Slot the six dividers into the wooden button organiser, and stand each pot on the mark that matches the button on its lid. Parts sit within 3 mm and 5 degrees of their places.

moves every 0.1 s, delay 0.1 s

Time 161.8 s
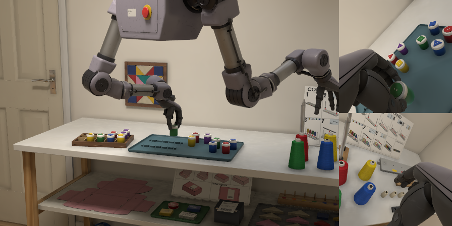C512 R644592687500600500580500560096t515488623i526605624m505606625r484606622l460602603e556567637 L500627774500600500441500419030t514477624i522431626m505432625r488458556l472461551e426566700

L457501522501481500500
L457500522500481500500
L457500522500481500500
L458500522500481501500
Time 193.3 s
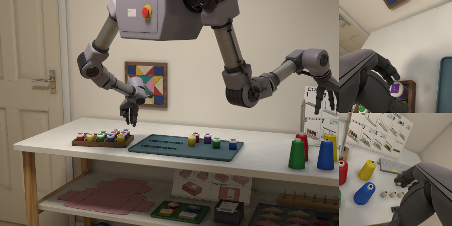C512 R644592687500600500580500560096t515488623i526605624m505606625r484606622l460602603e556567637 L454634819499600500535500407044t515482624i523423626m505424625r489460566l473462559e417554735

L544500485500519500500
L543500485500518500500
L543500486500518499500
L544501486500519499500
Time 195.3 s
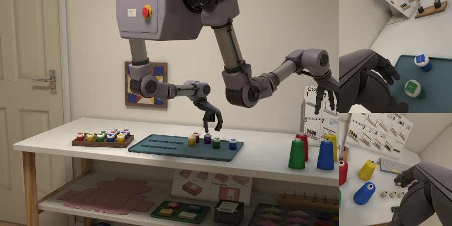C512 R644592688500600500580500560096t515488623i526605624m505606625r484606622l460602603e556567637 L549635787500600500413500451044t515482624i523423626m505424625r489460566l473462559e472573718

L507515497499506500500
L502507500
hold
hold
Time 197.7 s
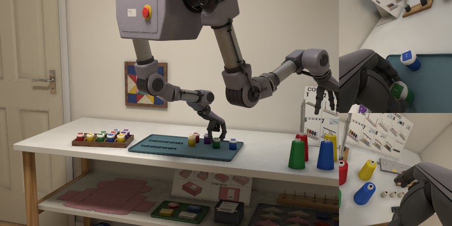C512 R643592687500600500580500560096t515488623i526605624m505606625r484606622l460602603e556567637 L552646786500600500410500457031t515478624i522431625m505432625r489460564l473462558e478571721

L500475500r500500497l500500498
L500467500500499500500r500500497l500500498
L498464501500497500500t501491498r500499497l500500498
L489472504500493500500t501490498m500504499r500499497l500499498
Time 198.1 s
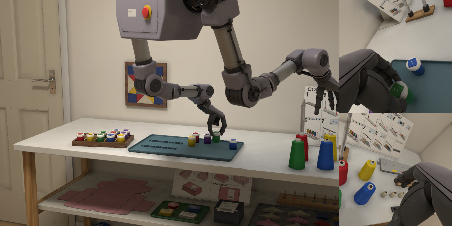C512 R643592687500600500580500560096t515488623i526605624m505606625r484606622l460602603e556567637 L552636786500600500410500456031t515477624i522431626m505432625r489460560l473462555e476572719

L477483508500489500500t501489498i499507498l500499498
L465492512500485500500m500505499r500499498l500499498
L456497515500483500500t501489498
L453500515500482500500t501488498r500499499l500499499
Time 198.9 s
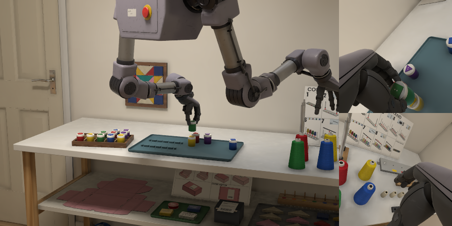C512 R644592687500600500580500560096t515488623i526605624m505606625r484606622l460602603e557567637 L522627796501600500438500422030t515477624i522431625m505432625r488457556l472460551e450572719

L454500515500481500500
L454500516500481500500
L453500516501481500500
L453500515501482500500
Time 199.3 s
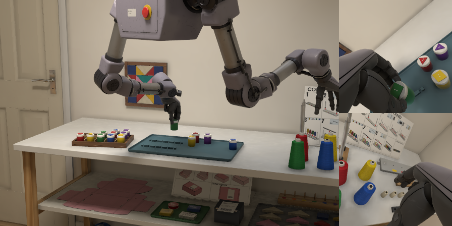C512 R643592687500600500580500560096t515488623i526605624m505606625r484606622l460602603e556567637 L501627803500600500463500407030t515477624i522431625m505432625r488457556l472460551e434567723

L452500515500481501500
L452500515500481501500
L453500515500481500500
L453500515500481500500
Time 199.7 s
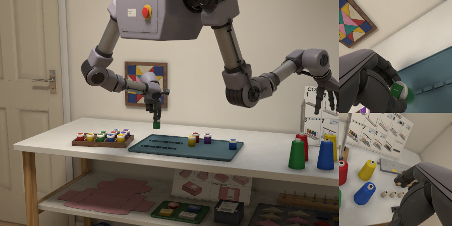C512 R644592688500600500580500560096t515488623i526605624m505606625r484606622l460602603e556567637 L480627809500600500491500400030t515477624i522431625m505432625r488457556l472460551e420559728

L454500515500481500500
L454500515500481500500
L453500515500481501500
L453500515500481501500
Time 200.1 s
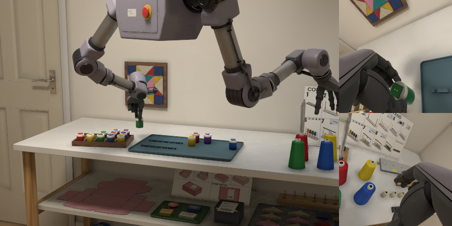C512 R643592687500600500580500560096t515488623i526605624m505606625r484606622l460602603e556567637 L459627816501600500520500402030t515477624i522431625m505432625r488457556l472460551e411550735

L453500515500481500500
L453500515500482500500
L453500515500482501500
L456499514500482501500
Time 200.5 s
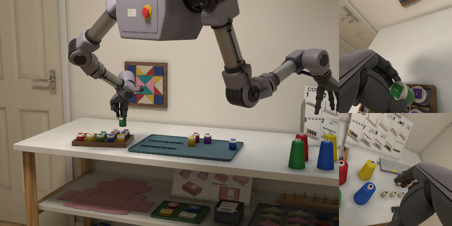C512 R643592687500600500580500560096t515488623i526605624m505606625r484606622l460602603e556567637 L438627823501600500547500412030t515477624i522431625m505432625r488457556l472460551e405541742

L460501513500484500500
L472507509500488500500
L485512505500492501500
L494510501500496501500
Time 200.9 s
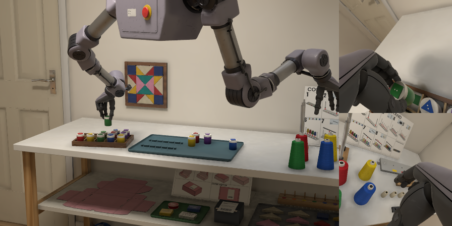C512 R643592688500600500580500560096t515488623i526605624m505606625r484606622l460602603e556567637 L421628829501600500566499425030t515477624i522431625m505432625r488457556l472460551e405538746

hold
hold
hold
L501500500
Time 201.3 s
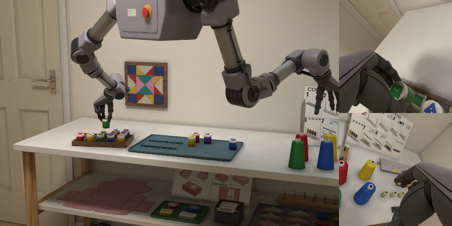C512 R643592687500600500580500560096t515488623i526605624m505606625r484606622l460602603e556567637 L419631829500600500569500428030t515477624i522431625m505432625r488457556l472460551e408541745

hold
hold
L501500500
hold
hold
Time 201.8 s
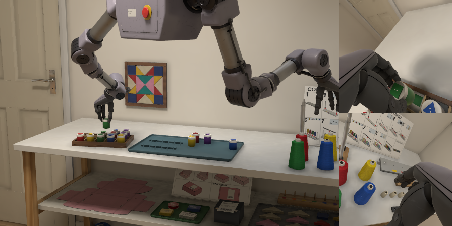C512 R643592687500600500580500560096t515488623i526605624m505606625r484606622l460602603e556567637 L420631829500600500569500428030t515477624i522431625m505432625r488457556l472460551e408541745

hold
L499510500500499500500t502488498l500499500
L498520500500498500500
L500525499500498500500
L500525500
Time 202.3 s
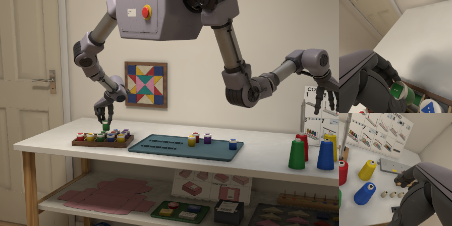C512 R643592687500600500580500560096t515488623i526605624m505606625r484606622l460602603e556567637 L419635829500600500570500429030t515477624i522431625m505432625r488457556l472460551e412545744

L500520500
L500514499
L500507500
hold
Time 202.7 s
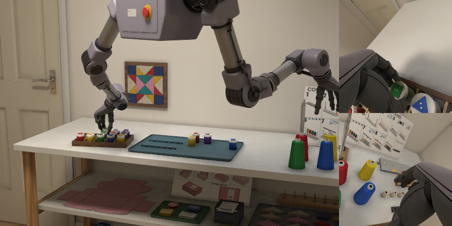C512 R643592687500600500580500560096t515488623i526605624m505606625r484606622l460602603e556567637 L419644829500600500571500429030t515477624i522431625m505432625r488457556l472459551e420553743

hold
L499500499500499500500
hold
L500500500t501491498i500505499m500503499
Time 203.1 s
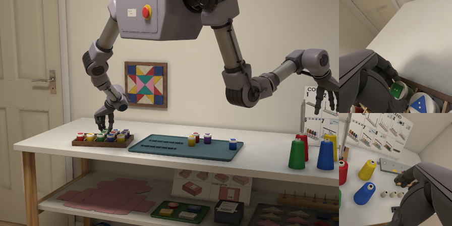C512 R643592687500600500580500560096t515488623i526605624m505606625r484606622l460602603e556567637 L419645829500600500571500429030t515477624i522431625m505432625r488457556l472459551e421553743

Lt500497500i500502500m500501500
Lt500501500i500499500m500499500
hold
Lt500501500i500499500m500499500
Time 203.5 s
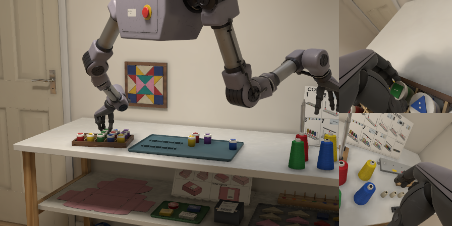C512 R643592687500600500580500560096t515488623i526605624m505606625r484606622l460602603e556567637 L419645829500600500571500430032t515478625i522430626m505432626r488457556l472459551e421553743

Li500499500m500499500
Lt500503500i500497500m500497500
Lt500505500i501494500m500493500r500501503l500501502
Lt500504500r500501505l501502505
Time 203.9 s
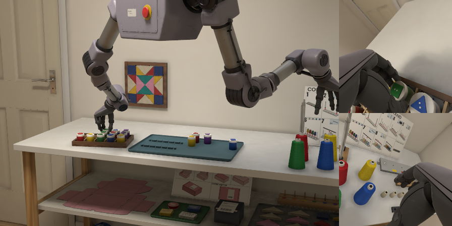C512 R643592687500600500580500560096t515488623i526605624m505606625r484606622l460602603e556567637 L419645829500600500571500430035t515480625i523429626m505430625r488457556l472459551e421553743

Lt500502500r500501505l501502506
Lr500501506l500502505
Lr500501505l500501503
L500498500t500499500r500501504l500500502
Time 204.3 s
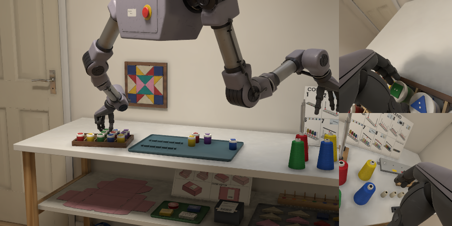C512 R643592687500600500580500560096t515488623i526605624m505606625r484606622l460602603e556567637 L419645829500600500571500430045t515483625i523423626m505424626r489459562l473462557e421553743

L499488500
L501477500500502500500l500500501
L510475498500506500500r500500501
L522480493500511500500
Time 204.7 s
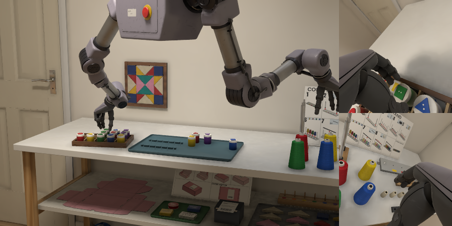C512 R643592687500600500580500560096t515488623i526605624m505606625r484606622l460602603e556567637 L419639829500600500570500429044t515483625i523423626m505424626r489460565l473462559e415549743

L534489489500515500500
L543495486499518500500
L547499485499519499500
L547500485500518499500
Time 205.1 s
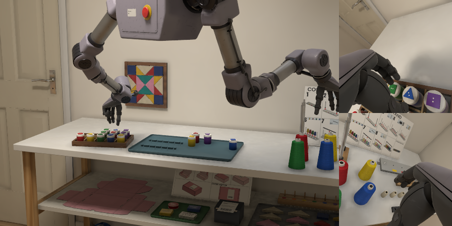C512 R643592687500600500580500560096t515488623i526605624m505606625r484606622l460602603e556567637 L433633824499600500554500416044t515482625i523423626m505423626r489460566l473462559e410546740

L547501485500518499500
L548501485500519500500
L547500486500519500500
L547500485500519499500
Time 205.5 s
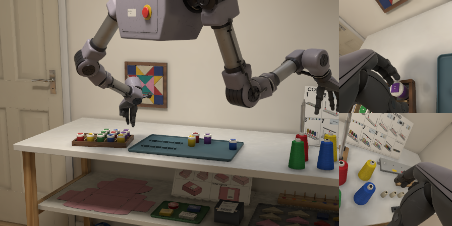C512 R643592687500600500580500560096t515488623i526605624m505606625r484606622l460602603e556567637 L454633818499600500527500404044t515482625i523423626m505423626r489460566l473462559e414553734

L548500485500519499500
L547500485500518500500
L547500486500518500500
L547500485499519499500
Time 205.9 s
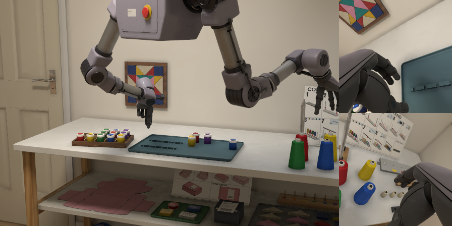C512 R643592687500600500580500560096t515488623i526605624m505606625r484606622l460602603e556567637 L475633811500600501499501400044t515482625i523423626m505423626r489460566l473462559e423561727

L547500485499519499500
L548500485500519500500
L548500485500519500500
L547500485500519500500
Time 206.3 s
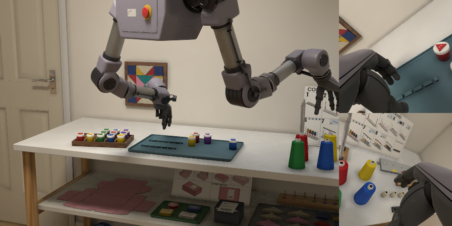C512 R643592688500600500580500560096t515488623i526605624m505606625r484606622l460602603e556567637 L496633804500600500471500404044t515482625i523423626m505423626r489460566l473462559e435568722

L548500485500519499500
L547500485500518499500
L547500485500519500500
L547500485499519500500
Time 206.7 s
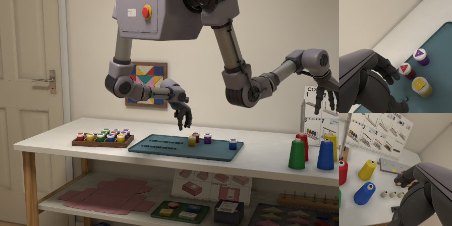C512 R643592687500600500580500560096t515488623i526605624m505606625r484606622l460602603e556567637 L517633798500600501445501417044t515482625i523423626m505423626r489460566l473462559e449572718

L548500485499519500500
L546500486500518500500
L547500485500519500500
L547500485500519500500
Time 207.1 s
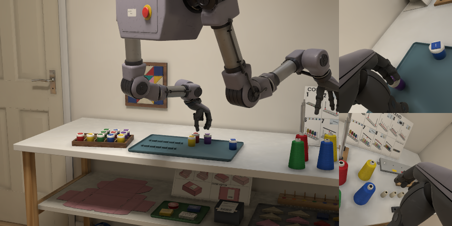C512 R643592687500600500580500560096t515488623i526605624m505606625r484606622l460602603e556567637 L538634791500600500424500436044t515482625i523423626m505423626r489460566l473462559e465573717

L548499485500519499500
L546500486500518499500
L543501487500517500500
L537504488500515500500
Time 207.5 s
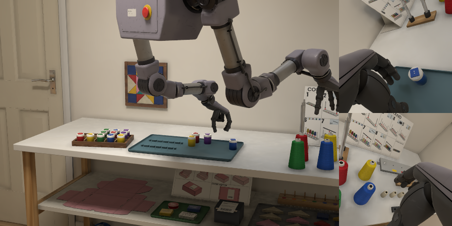C512 R643592687500600500580500560096t515488623i526605624m505606625r484606622l460602603e556567637 L559634784500600500408500460044t515482625i523423626m505423626r489460566l473462559e482571719

L523511492500511500500
L511517496500508500500
L504512499
hold
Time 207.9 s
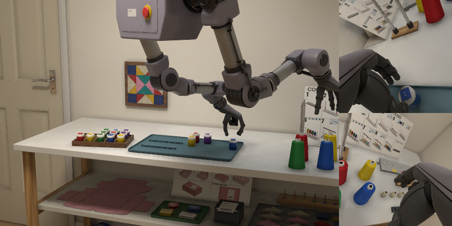C512 R644592687500600500580500560096t515488623i526605624m505606625r484606622l460602603e556567637 L571638780500600500403500477044t515482625i523423626m505423626r489460566l473462559e492567722

hold
hold
hold
L499508500
L499515500500501500500
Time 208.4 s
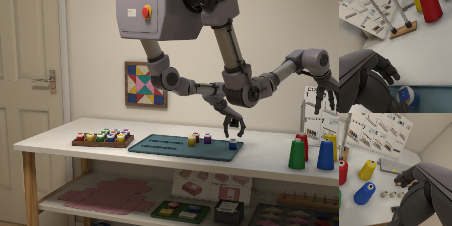C512 R643592687500600500580500560096t515488623i526605624m505606625r484606622l460602603e556567637 L571639780500600500402500478044t515482625i523423626m505423626r489460566l473462559e493567723

L500515500
L501511500
L500507500
hold
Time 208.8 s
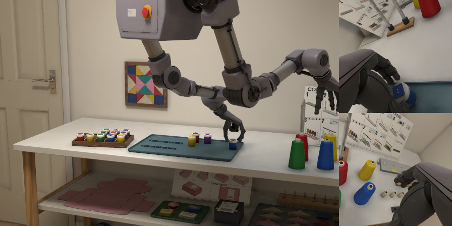C512 R644592687500600500580500560096t515488623i526605624m505606625r484606622l460602603e556567637 L571645780500600500402500479044t515482625i523423626m505423626r489460566l473462559e494566725

hold
Lt500498500i500502500m500502500
Lt500494500i499506500m500505500
Lm500505500
Lt500495500i499506500m500506500
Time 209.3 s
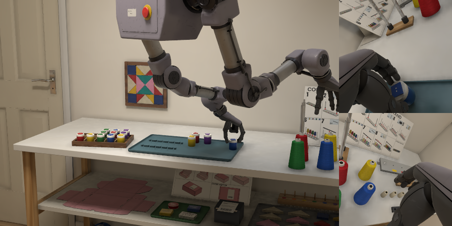C512 R643592687500600500580500560096t515488623i526605624m505606625r484606622l460602603e556567637 L571646780500600500402500479040t515480625i523426626m505426626r489460566l473462559e495566725

Lt500495500i499506500m500506500
Lt500500499i500501500m500506500
Lt500498499i500503499m500501499
Lt501492499i500504499m500502499r500500499l500500499
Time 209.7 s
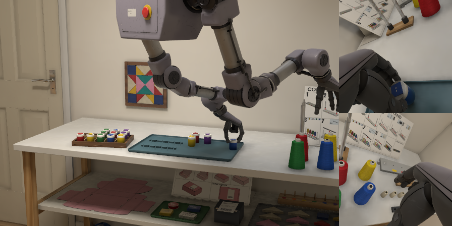C512 R644592687500600500580500560096t515488623i526605624m505606625r484606622l460602603e556567637 L571646780500600500402500479032t515478625i523430626m505432626r489460566l473462559e495566725

Lt501487498i500506499m500503499r500500497l500500497
Lt501487498m500504499
L500498500i499507498m500505498r500500497
L500488500r500500497l500500498
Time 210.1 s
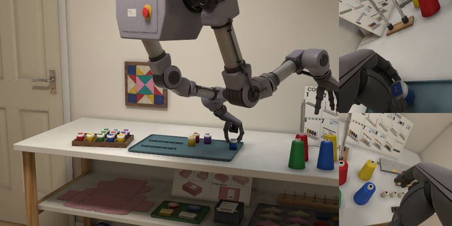C512 R643592687500600500580500560096t515488623i526605624m505606625r484606622l460602603e556567637 L571646780500600500402500479030t515476625i523430626m505432626r489460564l473462557e495566725

L500475500l500500498
L500466500500498500500t502488497r500500497l500500498
L498464501499496500500t502487497l500499498
L489472503499492500500r500499497l500499498
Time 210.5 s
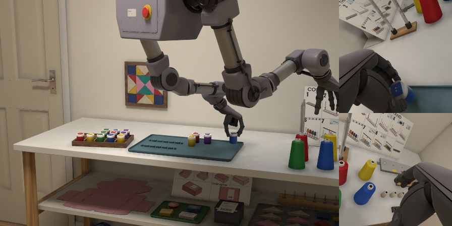C512 R643592687500600500580500560096t515488623i526605624m505606625r484606622l460602603e556567637 L571636780500600501403500478030t515477625i522431625m505432625r489460561l473462555e492567722

L477483505500488500500t501487497r500499497l500499498
L466492507500484500500
L462498509500482500500
L461500509500482500500r500499499l500499499
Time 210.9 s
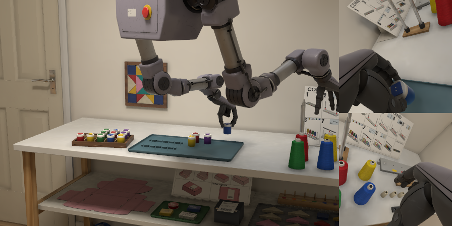C512 R644592687500600500580500560096t515488623i526605624m505606625r484606622l460602603e557567637 L561627782500600500408500461030t515476624i523430625m505432625r488459557l473461552e483571717

L460500509500482500500
L459500509500481501500
L460501509500481501500
L461501509500482500500
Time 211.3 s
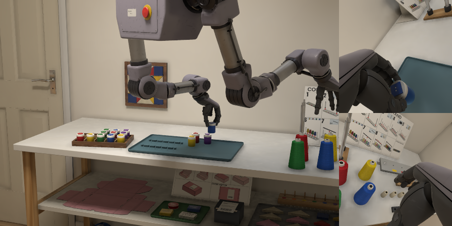C512 R643592687500600500580500560096t515488623i526605624m505606625r484606622l460602603e557567637 L544627787500600500423500436030t515476624i523430625m505432625r488458556l472460551e469573714

L460500509500482500500
L460500509500482500500
L460500509500481501500
L460500509500481501500
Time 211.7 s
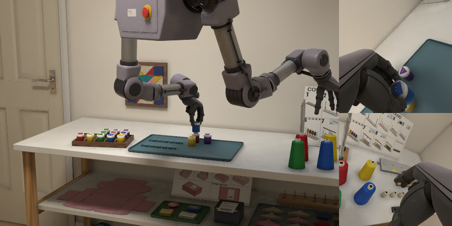C512 R644592687500600500580500560096t515488623i526605624m505606625r484606622l460602603e557567637 L526627790501600500443500418030t515476624i523430625m505432625r488458556l472460551e455573712

L460500509500481500500
L459501509500482500500
L459501509500482501500
L461500509500482501500
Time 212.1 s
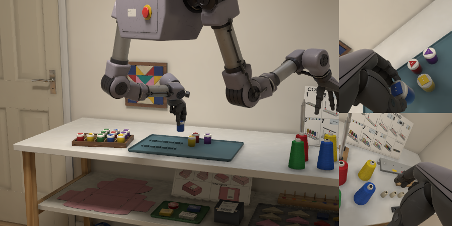C512 R644592687500600500580500560096t515488623i526605624m505606625r484606622l460602603e556567637 L508627795501600500469500405030t515476624i523430625m505432625r488458556l472460551e442571714

L460500509501481500500
L458500509501481500500
L460500509500482500500
L461500510500481501500
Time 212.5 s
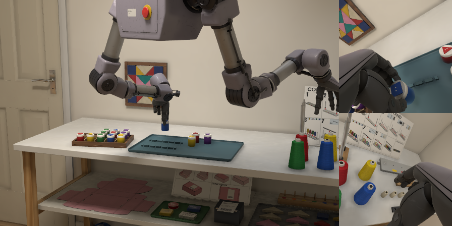C512 R643592687500600500580500560096t515488623i526605624m505606625r484606622l460602603e556567637 L490627798501600500497500400030t515476624i523430625m505432625r488458556l472460551e430567717

L460500509500481501500
L460500508500482500500
L460500509500482500500
L460500510500481501500
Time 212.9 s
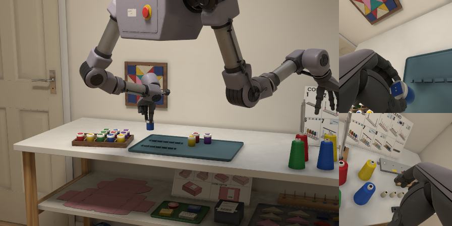C512 R644592687500600500580500560096t515488623i526605624m505606625r484606622l460602603e556567637 L472627803500600500525500403030t515476624i523430625m505432625r488458556l472460551e420561722

L461500509500481501500
L459500509500481500500
L459499509500482500500
L460499509500482501500
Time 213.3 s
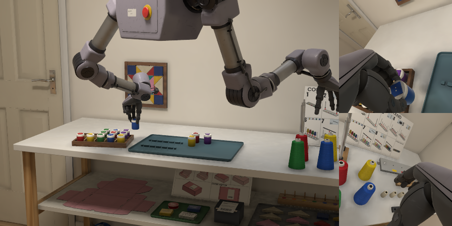C512 R644592687500600500580500560096t515488623i526605624m505606625r484606622l460602603e556567637 L454627807500600500552500415030t515476624i523430625m505432625r488458556l472460551e412553729

L461500509499482500500
L459500509499481500500
L459499509500481501500
L461500509500482501500
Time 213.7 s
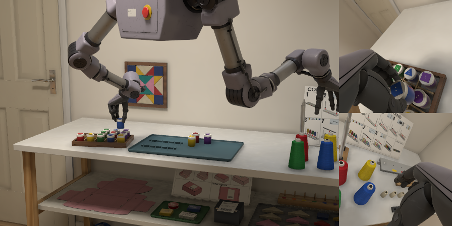C512 R643592687500600500580500560096t515488623i526605624m505606625r484606622l460602603e556567637 L436627811501600500574499433030t515476624i523430625m505432625r488458556l472460551e405544737

L460500509500482500500
L459499509500482500500
L460499509500482501500
L460500509500481501500
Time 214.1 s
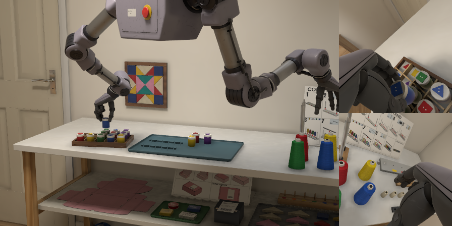C512 R643592688500600500580500560096t515488623i526605624m505606625r484606622l460602603e556567637 L419627815501600500590500456030t515476624i523430625m505432625r488458556l472460551e402536744

L460500509500482500500
L461499509500482500500
L464500509500483500500
L474507506500487501500
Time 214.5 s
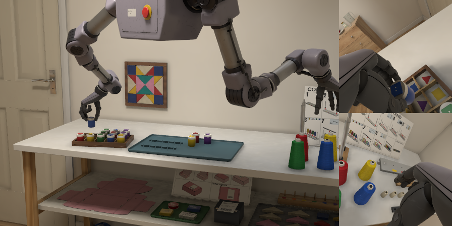C512 R643592687500600500580500560096t515488623i526605624m505606625r484606622l460602603e556567637 L401627819501600500599500483030t515476624i523430625m505432625r488458556l472460551e403532749

L484513503500491501500
L494511500
hold
L500500500500500500500
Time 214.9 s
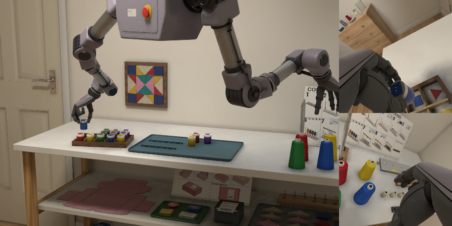C512 R644592687500600500580500560096t515488623i526605624m505606625r484606622l460602603e556567637 L393631821500600500600500497030t515476624i523430625m505432625r488458556l472460551e409538750

hold
hold
L500509499500499501500
L500520499
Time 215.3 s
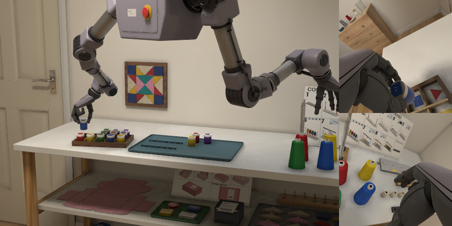C512 R643592687500600500580500560096t515488623i526605624m505606625r484606622l460602603e556567637 L393631821500600500600500497030t515476624i523430625m505432625r488458556l472460551e409538750

L501526498500499500500
L500525499500499500500
L500520500
L501515500
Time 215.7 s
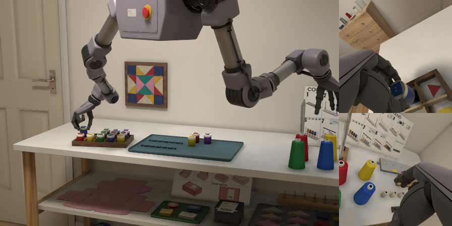C512 R643592687500600500580500560096t515488623i526605624m505606625r484606622l460602603e556567637 L392641820500600500600500499030t515476624i523430625m505432625r488458556l472460551e420548750

L500507500
L500502500
hold
hold
